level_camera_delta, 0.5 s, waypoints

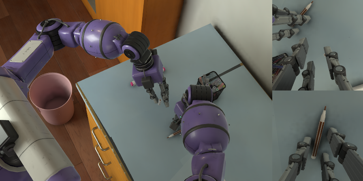R 227 1148 451, -1 100 0, -49 0 87, 27. L 137 1086 540, 40 88 -26, -92 40 -4, 28. Camera 1949, 4 89 46, 100 -5 0

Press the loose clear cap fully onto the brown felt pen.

R500501500500500500490 L500500500
